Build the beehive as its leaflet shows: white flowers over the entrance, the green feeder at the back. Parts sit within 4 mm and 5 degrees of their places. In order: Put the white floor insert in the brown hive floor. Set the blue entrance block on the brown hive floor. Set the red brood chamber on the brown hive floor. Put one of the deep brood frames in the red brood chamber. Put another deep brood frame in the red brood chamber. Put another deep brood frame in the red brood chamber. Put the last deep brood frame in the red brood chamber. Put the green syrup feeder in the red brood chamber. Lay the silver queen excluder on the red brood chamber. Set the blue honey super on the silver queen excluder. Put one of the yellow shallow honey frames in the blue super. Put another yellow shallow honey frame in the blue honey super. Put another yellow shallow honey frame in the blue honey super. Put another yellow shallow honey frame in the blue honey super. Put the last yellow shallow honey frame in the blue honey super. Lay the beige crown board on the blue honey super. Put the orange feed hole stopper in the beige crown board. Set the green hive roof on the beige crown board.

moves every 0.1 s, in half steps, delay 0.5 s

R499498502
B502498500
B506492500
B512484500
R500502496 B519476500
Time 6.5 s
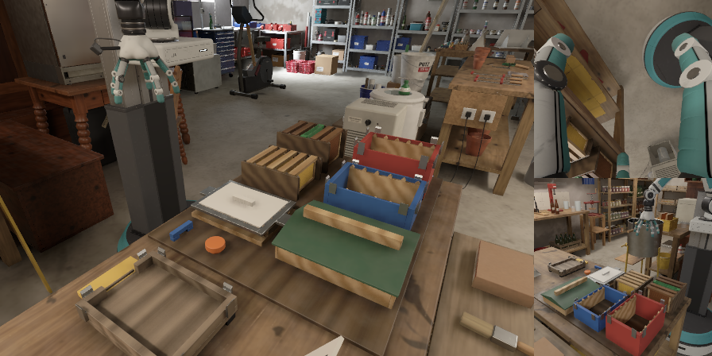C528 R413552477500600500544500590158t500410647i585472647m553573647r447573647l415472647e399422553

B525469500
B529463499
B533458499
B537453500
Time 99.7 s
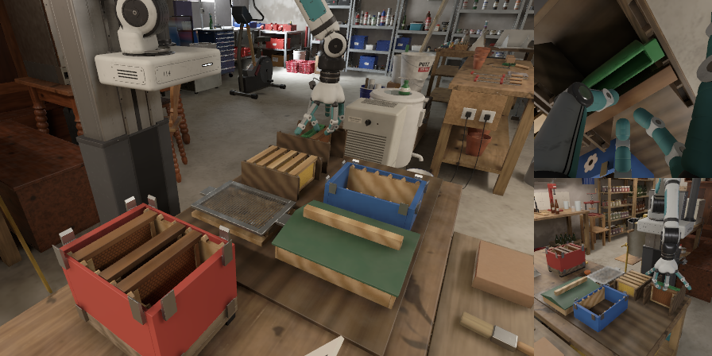C528 R545585497498600501585502447026t500479646i613463629m513517647r487517646l387463629e480444496

Rm497496500r503496500
hold
Rm496495500r503496500
Rt500499501m499498499r501499499
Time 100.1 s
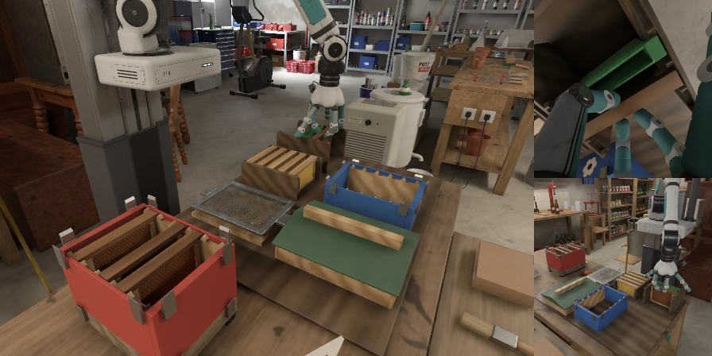C528 R545587497498600501585502447025t500481645i613463629m513517647r487517646l387463629e481445496

Rt500503499i497501503m497496497r502497498l501501501
Rt500508497i494502505m496493495r504494496l505502504
Rt500509496i494502505m495492495r504493496l506502506
Ri494502505r504492496l506502505
Ri494502505l506502505
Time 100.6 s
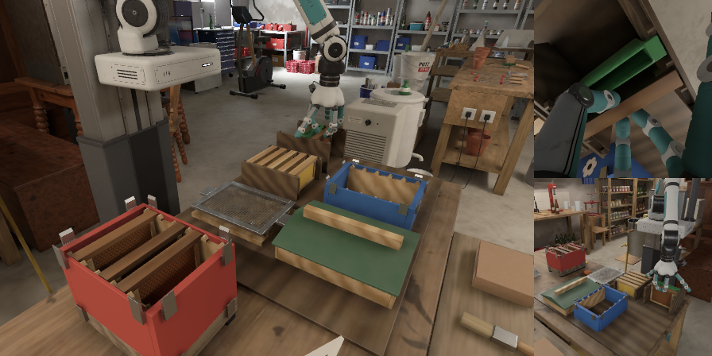C528 R545587497498600501585502447020t500481645i613463629m510514648r490514647l387463629e481446496

Rt500508496i494502505m496491496l506502505
Ri494502504l506502504
Ri494502504l506502504
Ri494502504m497491495l505501503
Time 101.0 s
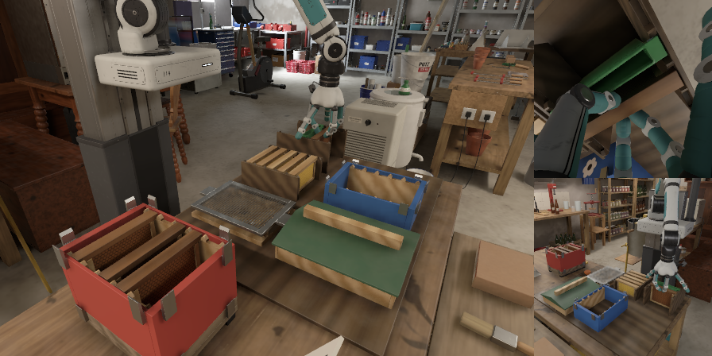C528 R545587497498600501585502447018t500482645i607465634m509514646r491514646l392465633e481446496

R497490501i493502504r503492496l506502504
R497476501
R498458499
R497446498t500509495i496501502m497492496
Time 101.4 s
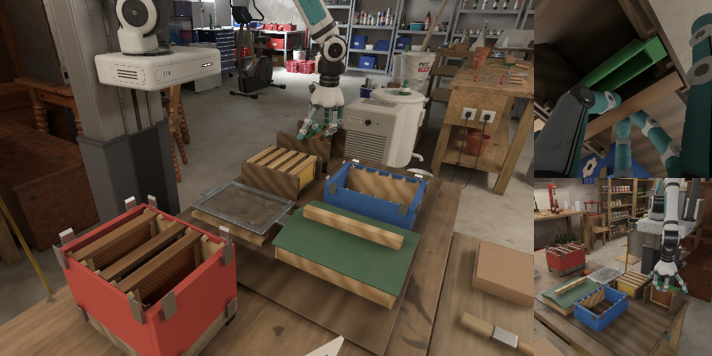C528 R545587497498600501585502447017t500482645i601467639m509513647r491513646l399467639e481446496

R497436498
R498430499
R498428499t500510495i497501501m498492496r502493497
R497428498
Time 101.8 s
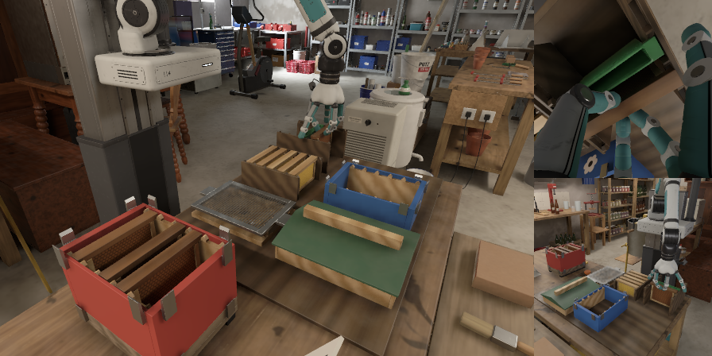C528 R545584497499600501585502447017t500481646i594469643m509513646r491513646l405469643e480444496

R493424493
R486422481
R469436456
R453456429
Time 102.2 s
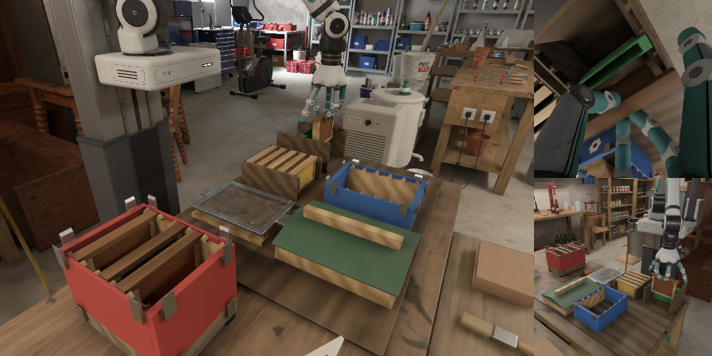C528 R545570497499600501585501447017t500481645i591470645m509513646r491513646l406470643e473437496

R445476415
R440490412r501492496
R440496412498500499500
R440496412
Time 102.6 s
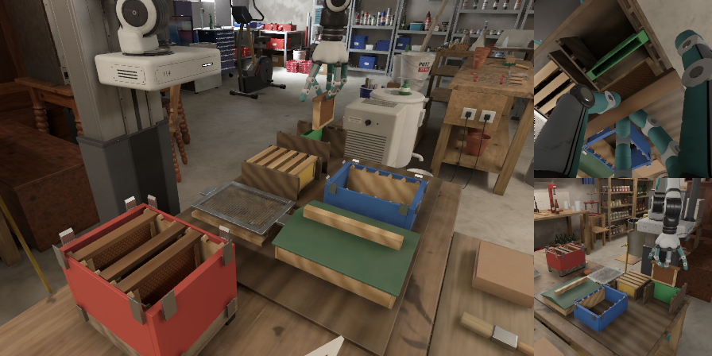C528 R543554494499600501585501447017t500482645i588471645m509513646r491513646l406470644e464430495

R440496412
R441496410
R440498409m499491496
R439496411
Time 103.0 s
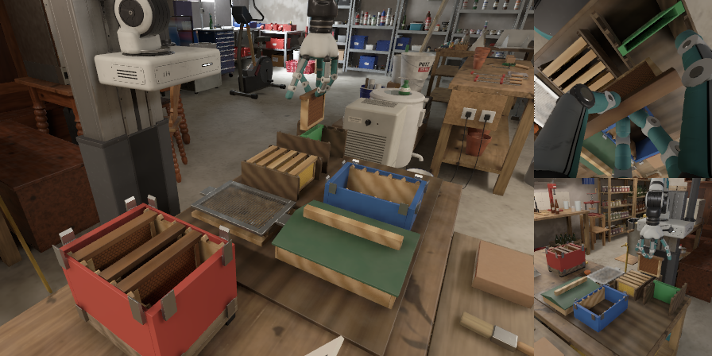C528 R530550473499600501585501447017t500481646i588471645m509513646r490513646l406470644e452423488

R440496412498500499500
R440496412
R440496412
R440496412
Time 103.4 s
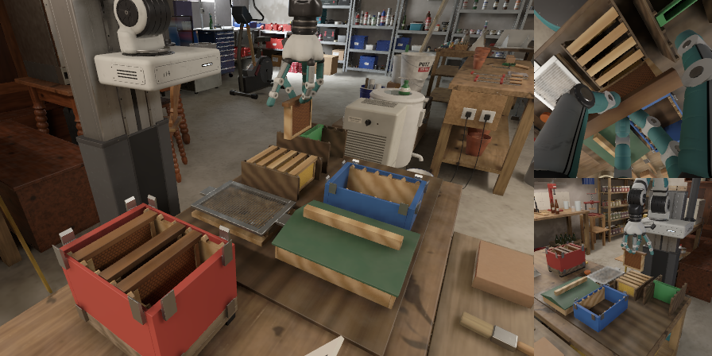C528 R519550456500600501585501447017t500481646i588471645m509513646r490513646l406470644e447422484

R441496410
R441496410
R440498412498500499500
R440498412t500511494r500493497
